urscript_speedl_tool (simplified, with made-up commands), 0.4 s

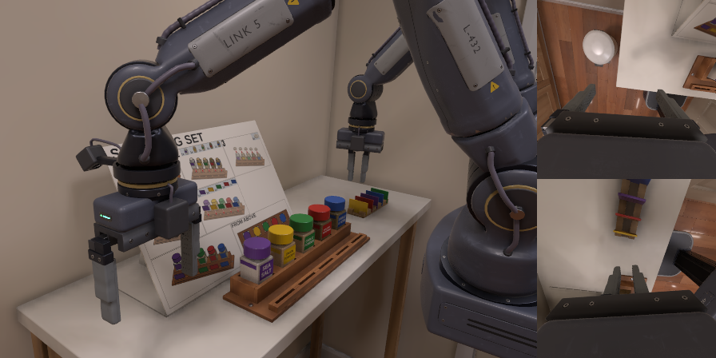R 239 300 1021, 1 100 0, 92 0 -38, 20. L -126 269 429, 0 100 0, 54 0 84, 110. Base. Camera 427, 1 29 96, 100 -3 0

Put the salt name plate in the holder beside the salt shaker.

right: speedl(in_tool([0.123, 0.028, 0.023, 0.01, -0.02, -1.67]), a=5)
right: rq_move(208)
left: speedl(in_tool([0.000, 0.000, 0.000, 0.00, 0.00, 0.00]), a=5)
left: rq_move(0)
set_base([0.000, 0.000, 0.000])
